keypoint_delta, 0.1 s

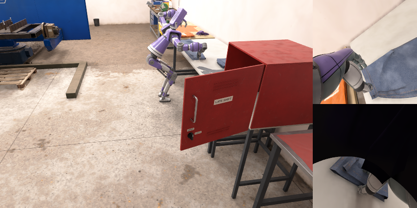R 555 925 2830, -1 100 6, -15 -6 99, 43, tips 14 18 124, 21 76 125, 4 77 125, -12 76 122. L 432 690 3727, -10 99 -1, -98 -10 -14, 52, tips 14 -13 124, 21 -80 126, 4 -80 125, -13 -80 122. Base. Camera 1742, 0 50 87, 100 0 0

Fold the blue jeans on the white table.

R500504502493496544506502458t505538487i500478494m500488497r500495500 L501500500494499499503500500t500500500i500500500m500500500r500500500
